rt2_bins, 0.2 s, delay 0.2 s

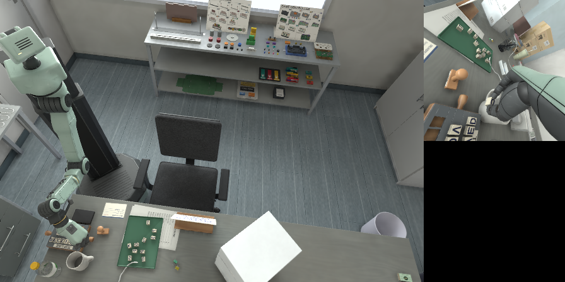R 604 -227 110, 16 -28 -95, 87 49 0, 7, tips 19 37 149, 21 73 150, 8 54 76, -14 51 67. Base. Camera 1165 103 1500, -43 35 -84, 57 82 5

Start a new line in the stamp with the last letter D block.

0 100 113 126 127 128 72 255 128 128 128 128 128 128 128 128 128 128 128 128 128 128 128
